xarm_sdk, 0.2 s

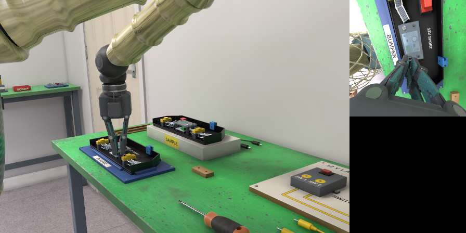R 475 14 58, 0 1 -100, 88 -47 0, 7. Camera 107 -867 350, 52 83 -22, 84 -54 -4
arm.set_servo_cartesian([475.3, 13.8, 57.6, -179.8, -0.4, 61.8])
arm.set_gripper_position(57)

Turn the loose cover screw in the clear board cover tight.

arm.set_servo_cartesian([469.1, 18.8, 57.4, -179.8, -0.4, 38.8])
arm.set_gripper_position(0)
